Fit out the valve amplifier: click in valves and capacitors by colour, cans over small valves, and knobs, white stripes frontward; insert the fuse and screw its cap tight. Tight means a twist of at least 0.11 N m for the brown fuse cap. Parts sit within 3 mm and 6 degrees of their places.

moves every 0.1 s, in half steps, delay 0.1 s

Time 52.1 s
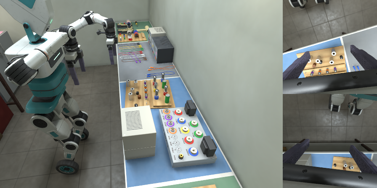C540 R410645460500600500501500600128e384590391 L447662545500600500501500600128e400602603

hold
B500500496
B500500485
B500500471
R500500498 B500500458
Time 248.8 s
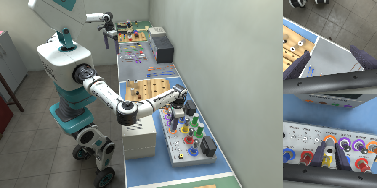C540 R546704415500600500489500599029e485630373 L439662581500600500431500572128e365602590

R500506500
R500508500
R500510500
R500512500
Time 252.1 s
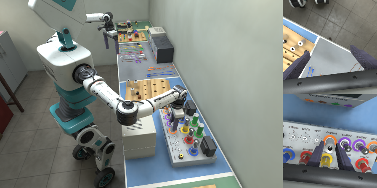C540 R546704415500600500489500599037e485629373 L439662581500600500431500572128e365602590

R489440515
R481454531
R467470553
R455484570500500500503
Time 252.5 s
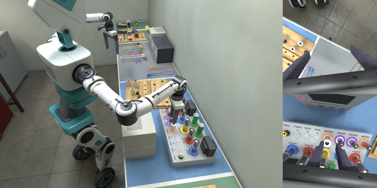C540 R544691419500600500489500599037e485629373 L439662581500600500431500572128e365602590

R447496582
R445504589500500502504
R443506589
R443508589
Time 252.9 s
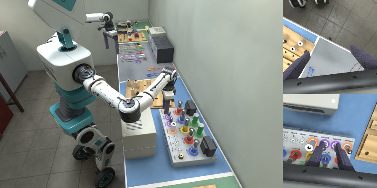C540 R535689433501600500489500599037e488628376 L439662581500600500431500572128e365602590

R443508589
R443506589e537482545 Le498500500
R443506589
R445504589502500500503
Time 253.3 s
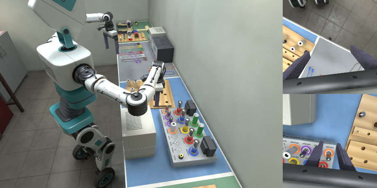C540 R521691455500600499489501599041e496626385 L439662581500600501431500572128e365602590

R443508589
R445508589
R445508589e534482584
R443506589
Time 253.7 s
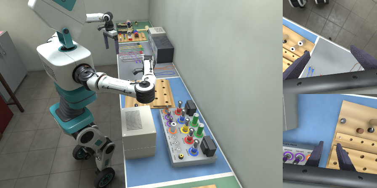C540 R510692472501600500489500599041e505622400 L439662581500600501431500572128e365602590

R443506589
R443508589
R445508589e512492596
R444510587e504492598
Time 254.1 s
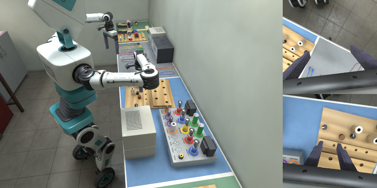C540 R497694492501600500489501599044e510619421 L439662581500600501431500572128e365602590

R445518583e498502597
R452530577e494510588
R465542560502498501500e493518565
R474552539e493524547
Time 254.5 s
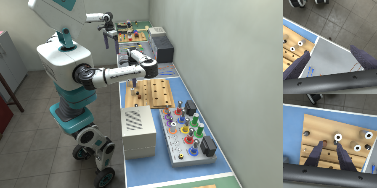C540 R484698513501600500489501599044e510619443 L439662581500600501431500572128e365602590

R488552519
R497542507
R500524500
hold
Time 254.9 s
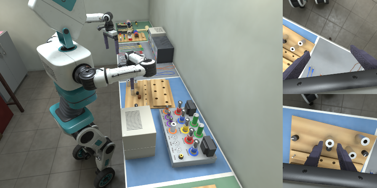C540 R481709518500600500489500599044e509624450 L439662581500600500431500572128e365602590

hold
hold
R500514500
R500530500
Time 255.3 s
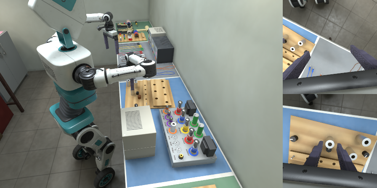C540 R481710518500600501489499599044e509625450 L439662581500600500431500572128e365602590

R500542500
R502546500
R500542500
R500532500
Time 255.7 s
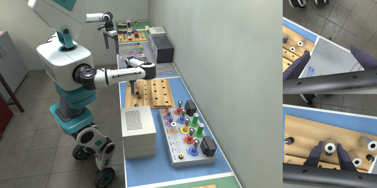C540 R481719518500600500489500599044e509629451 L439662581500600500431500572128e365602590

R500516500
hold
hold
R500500500500500500460
R500500500500500500460
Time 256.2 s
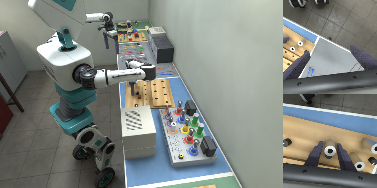C540 R481722518500600500488500599044e508632452 L439662581500600500431500572128e365602590

R500500500500500500460
R500500500500500500460
R500500500500500500490
R500500500500500500490
R500500500500500500490
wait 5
R502478500
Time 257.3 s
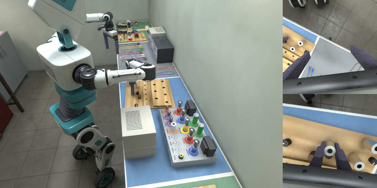C540 R481722518500600500488500599029e508632452 L439662581500600500431500572128e365602590

R503456495e504470491
R512444483
R524442463
R541444445
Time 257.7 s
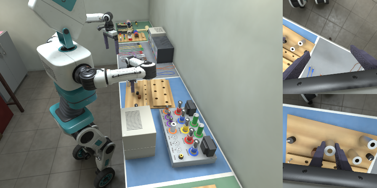C540 R482715516500600501488499599029e509627449 L439662581500600500431500572128e365603590

R551452430
R555460421
R558468416e497482398
R562472414
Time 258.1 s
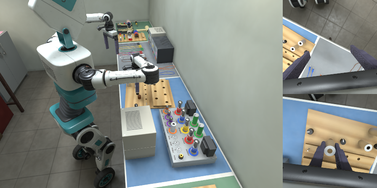C540 R492704502500600501488499599029e511622430 L439662581500600500431500572128e365603590

R562474414
R560474414
R560472416
R562474416
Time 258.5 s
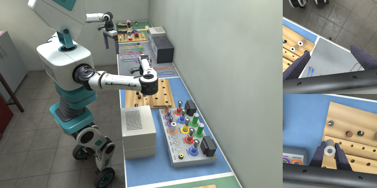C540 R506698483500600501488499599029e507621408 L439662581500600500431500572128e365602590

R562474416
R562472416
R560472414
R560474414
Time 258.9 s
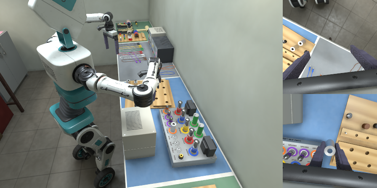C540 R518692467500600501488499599029e500624391 L439662581500600500431500572128e365602590

R562474416
R562474416
R560476416
R557486421
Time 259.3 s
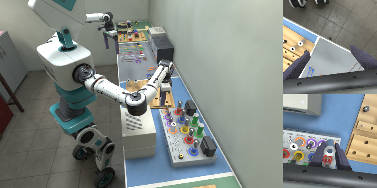C540 R533686446499600501488499599029e494626382 L439662581500600500431500572128e365602590

R551498430
R537518448
R523534468
R511542485
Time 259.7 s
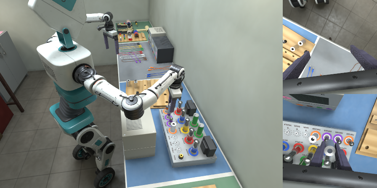C540 R543685431499600501488499599029e491627378 L439662581500600500431500572128e365602590

R503540497
R500526500
hold
hold
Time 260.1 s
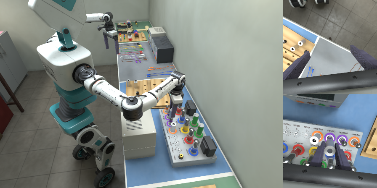C540 R545693429500600500488500599029e490628378 L439662581500600500431500572128e365602590

hold
hold
R498512500
R498524500
R500534500
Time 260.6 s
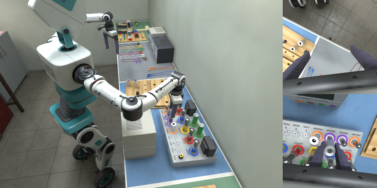C540 R545694429500600500488500599029e490628378 L439662581500600500431500572128e365602590

R500538500
R500536500
R500530500
R500518500
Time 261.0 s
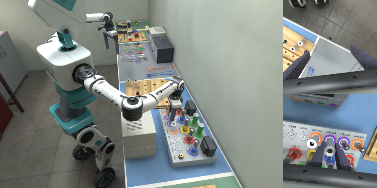C540 R545702429500600500488500599029e490628378 L439662581500600500431500572128e365602590

hold
hold
hold
R500502500
R500504500
